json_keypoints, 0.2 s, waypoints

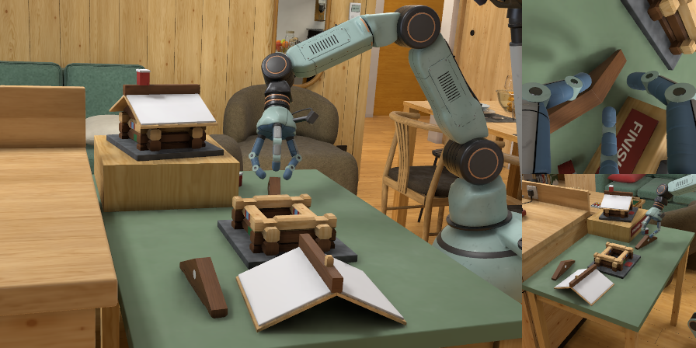R 524 167 73, 6 59 -80, 90 31 30, 46, tips 0 -31 147, 27 16 147, -27 16 147. Base. Camera 736 1568 426, -12 -96 -25, -99 11 6
{"arm": {"points": [516.6, 95.8, 169.1, 493.9, 156.9, 63.0, 553.6, 177.5, 82.7], "thumb": [0.0, -31.0, 146.8], "index": [27.2, 15.5, 146.8], "middle": [-26.8, 15.6, 146.9]}, "base": [0.0, 0.0, 0.000]}

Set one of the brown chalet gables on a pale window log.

{"arm": {"points": [515.5, 94.1, 142.7, 493.5, 156.4, 37.2, 553.5, 176.0, 57.0], "thumb": [0.0, -31.7, 146.8], "index": [27.1, 15.4, 146.8], "middle": [-26.8, 15.5, 147.0]}, "base": [-0.1, -0.1, 0.000]}
